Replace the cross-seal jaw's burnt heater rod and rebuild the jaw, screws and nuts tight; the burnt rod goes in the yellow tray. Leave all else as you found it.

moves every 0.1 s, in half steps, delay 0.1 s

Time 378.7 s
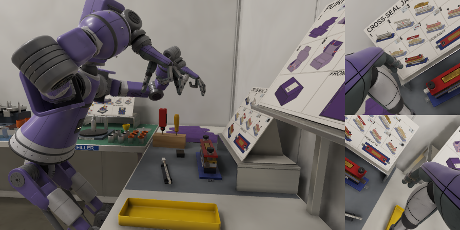C509 R492504423500600500600500494096t515488623i523605624m506606625r490540581e433490366 L525511517500600500400500506096t515512623i524395624m506394625r490460566e474511570

Rr500501495
B507499500
B520498499
B533497499
B535497499
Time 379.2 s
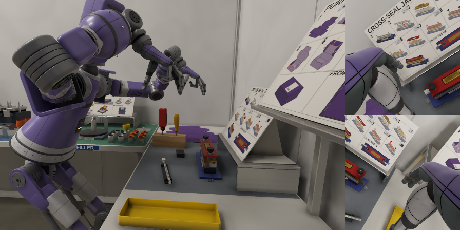C509 R493503422501600500600499494096t515488623i524605624m506606625r490540566e437490365 L527510517501600500400501507096t515512623i524395624m506394625r490460566e478511569

B525497499
hold
hold
hold
hold
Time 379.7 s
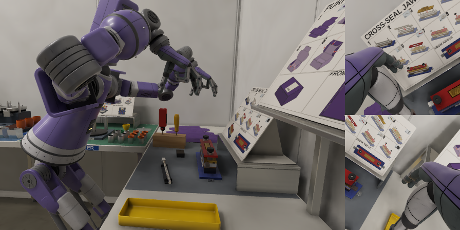C509 R505504420500600500600500494096t515488623i524605624m506606625r490540566e447490363 L539511514500600500400500507096t515512623i524395624m506394625r490460566e488511567

hold
hold
hold
hold
hold
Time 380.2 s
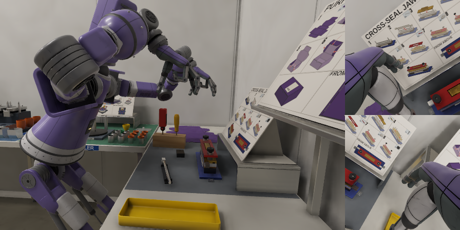C509 R504504420500600500600500494096t515488623i524605624m506606625r490540566e446490364 L538511515500600500400500507096t515512623i524395624m506394625r490460566e488511567

R509514510500514500500t500502501i500495501m500498500 L503512499500516500500t500498501i500505501m500502500e490500516
R517526518500528500500t500507501i500489501m500492500 L503522497500530500500t500493501i500511501m500508500e482502528
R523532527500536500500t500511501i500486501m500488500 L504530499500538500500t500489501i500514501m500512500e479512531
R524532527500538500500t500512501i500488500m500488500 L505530498500538500500t500488501i500512500m500512500
R525534526500538500500t500512500i500489500m500488500e545486535 L504530495500538500500t500488500i500511500m500512500
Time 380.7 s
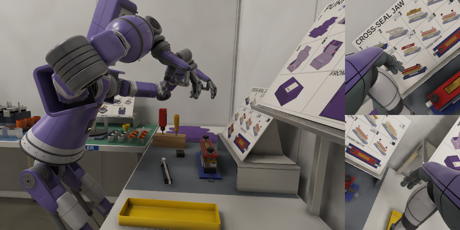C509 R507508423500600500597500478087t515494624i524595626m506599625r490540566e452489367 L539514514500600500403500524088t515506624i524405626m506401625r490460566e485512571

R523534525500536500500t500512500i500489500m500488500e539478535 L503528497498538499500t500488500i500511500m500512500
R523534527500538500500t500512500i500489500m500488500e536472536 L503530497498540499500t500488500i500511500m500512500
R523534527498536499500t500512500i500496500m500488500e538476538 L505528498500540500500t500488500i500504500m500511500
R523534525498536499500t500504500i500495500m500495500e537478540 L505530498500538500500t500496500i500505500m500505500
R523532525500536500500t500503500m500496500e536476544 L506528496500538500500t500497500m500504500
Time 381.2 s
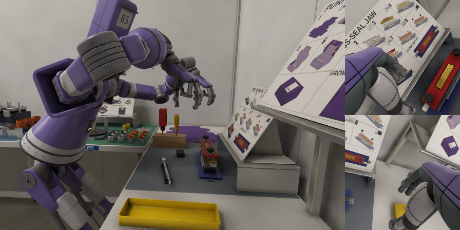C509 R514517430500600500584500447052t515512625i524579626m506581625r490540566e463484376 L540522513500600500417500556053t515488625i524421626m506419625r490460566e483517574

R523532525500536500500t500499500i500499500m500499500e534474548 L503528497500536500500t500501500i500501500m500501500
R523534527500538500500t500511499i499495499m500494499r500500499e535476552 L503530497500538500500t500489499i499505499m500506499r500500499
R523534525501538498500t500501500i500499500m500499500r501500500e533482552 L505530498500538500500t500499500i500501500m500501500r500501500
R523534525501538498500t500508499i500496499m500496499e532482555 L506530496499538502500t500492499i500504499m500504499r500500499
R523532525500536500500t500497500i500502500m500502500r500500501e529482557 L504528495500538500500t500503500i500498500m500498500r500500501
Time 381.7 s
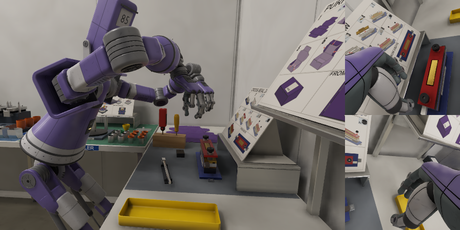C509 R520526436500600500562500422039t515520624i523574625m506574625r490540565e472478388 L541530512500600500441500581040t515480624i523426625m506425625r490460565e482521574

R523534527500536500500i500502500e529486558 L504530495500538500500i500498500
R523532527500538500500e527486562 L503530497500540500500
R523532525500536500500e525492562 L503528497500538500500
R523532525500536500500e523494563 L503528497500538500500
R523534525500536500500e524508559 L504528495500538500500
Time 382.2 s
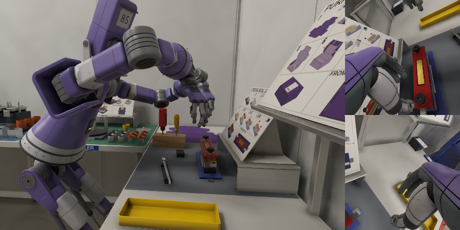C509 R526534443499600500532500405043t515517624i523576625m506576625r490540566e480475404 L542537511500600500473500596044t515483624i523424625m506424625r490460566e484523570

R524532527501536498500 L504528495500538500500
R523534525500536500500 L505530498500538500500
R523534525500538500500 L505530498500538500500
R523534525500538500500 L504528495500538500500
R523534525501536498500 L504528495500538500500
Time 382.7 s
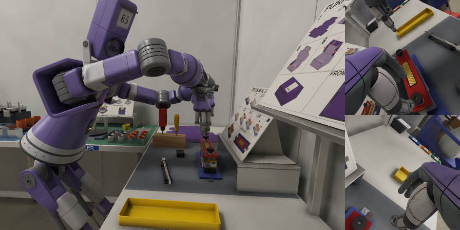C509 R532543449499600500499500400044t515517624i523576625m506576625r490540566e487480418 L543545510500600500507500600044t515483624i523424625m506424625r490460566e487524563

R523534525501536498500 L504530495500540500500
R525534526500536500500 L504530495502538501500
R524534527500536500500 L506530496502538501500
R523532525498534499500 L505528498501538498500
R520528522499532497500 L503524497501534498500
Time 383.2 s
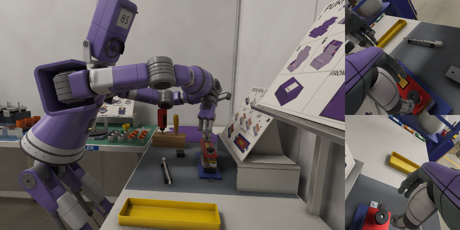C509 R539552456499600500467500406044t515517624i523576625m506576625r490540566e491491434 L544552509499600500540500591044t515483624i523424625m506424625r490460566e492522554

R512518515501520498500 L501514496500522500500
L501506498
R501500498
hold
R500502500t500503500i500498500m500498500 L500502500t500497500i500502500m500502500
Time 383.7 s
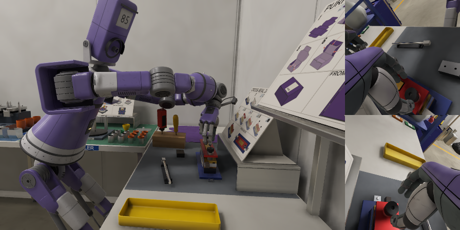C509 R541556459500600500453500412044t515517624i523576625m506576625r490540566e491498443 L544556509500600500555501583044t515483624i523424625m506424625r490460566e494521548

R502516501t500504500m500499500 L502516501t500496500m500501500r500500499
R503530499t501513498i500494499m500495499r500500498e502530501 L502530501503500499500t501487498i500506499m500505499r500500498
R503538499t500501500i500499500m501500500r500499500e504538501 L503540499t500499500i500501500m501500500r500500499
R503536499t500510498i500495499m500495499r500500498e502534501 L503538499t500490498i500505499m500505499r500500499
R502522501t499495501i500501501m500500501r500500501 L500524500t499505501i500499501m500500501r500500501
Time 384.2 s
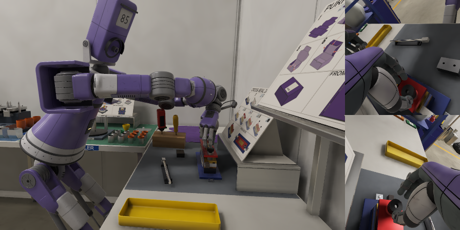C509 R541561459500600500453500412031t516526623i523572625m506573624r490540565e491502443 L545561509500600501555499583032t516474623i523428625m506427624r490460565e493523548

R500508500m500500501
Rt499493501 Lt500507501
Rt500501501i500497500m500498500 L502502501t500499501i500503500m500502500
Rt500508500i500491500m500492500 Lt500492500i500509500m500508500
Rt500503500i500498500m500499500 Lt500497500i500503500m500503500
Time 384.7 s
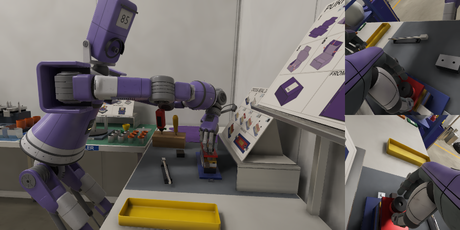C509 R542564459500600500453500412036t515521624i524572626m506573625r490540566e491505443 L545564509500600501555499583037t515479624i524428626m506427625r490460566e493524548

Rt501512497i500494498m500494498r500500498 Lt501491498i500505499m500504499r500500499
Rt500503500i500496500m500497500r500499500 Lt501482495i499509497m500508497r500500497
Rt500498500r500500501 Lt503472491i498514496m500513495
Rt500499501i500501501m500501501r500500501 Lt503473491i498514496m500512496r500500497
Rt501511497i499497498m500497498r500501499 Lr500500497
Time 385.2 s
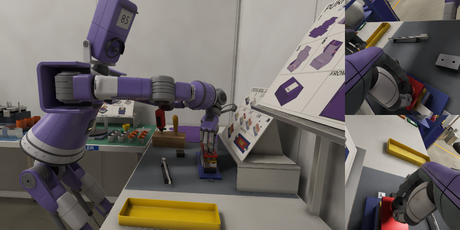C509 R542563459500600500453500412024t515527624i524566626m506566625r490540566e491505443 L545564509500600501555499583022t515471624i524435625m506435624r490460563e493524548

Rt502521494i499492497m500492497r500500497 Lt503474490
Rt502519494 Lm499511496r500500497
R498500499500494500500t502519494i499490497m499491497r500500497 L498498499500492500500r500499497
R499500497500462500500t502519494i498490497r500500497 L500500500500460500500
R501500498500426500500t502521494i498489497m499491497 L500500500498426499500e462540574
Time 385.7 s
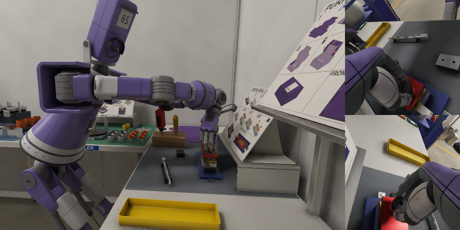C509 R542564459500600500453500412021t515529624i524565625m507565625r490540564e491505443 L545564509500600501555499584021t515471624i523435625m506435624r490460560e493524548

R500500500500402500500t502524492i498488497m500490496r500500497 L500500500498402499500r500499498
R500500500500390500500t502526490i498487496m500489496 L501500498499390497500
R501500498500386500500t501526490m500489495r500501497 L501500498498386499500
R503502499500534500500r500501497e500510525 L503500499500498500500
hold
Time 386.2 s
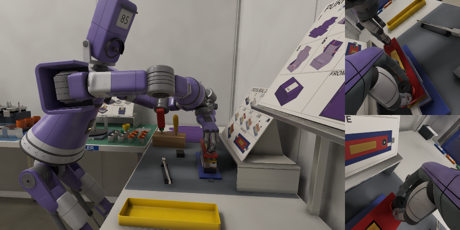C509 R541563459500600500526500404020t516530624i523565625m506564625r490540559e491497423 L545564509500600501509499600020t515470624i524435625m506435625r490458557e486531561

L502500501
Rr500501499
hold
R500500500500500500500
hold
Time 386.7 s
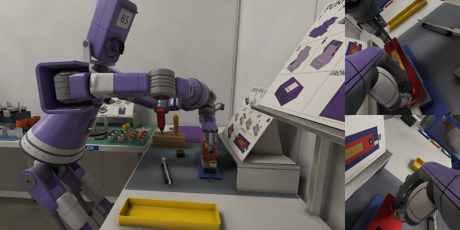C509 R542564459500600500502500400020t514529624i523564625m506564624r490542556e491500431 L545564509500600501508499600020t515470624i524435625m506435625r490458556e486531561

hold
hold
hold
hold
hold
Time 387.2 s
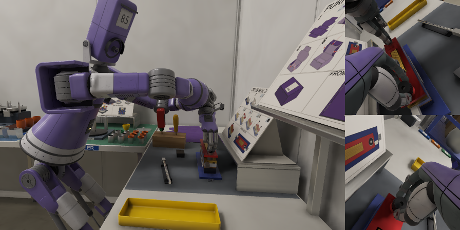C509 R542564459500600500502500400020t514529624i523564625m506564624r490542556e491500431 L545564509500600501508499600020t515470624i524435625m506435625r490458556e486531561

hold
hold
hold
hold
hold
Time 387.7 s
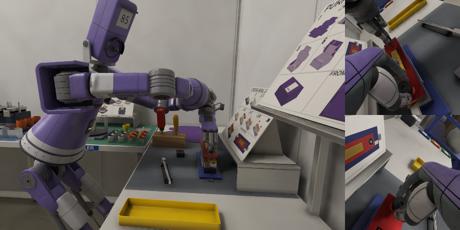C509 R542564459500600500502500400020t514529624i523564625m506564624r490542556e491500431 L545564509500600501508499600020t515470624i524435625m506435625r490458556e486531561

hold
hold
hold
hold
hold
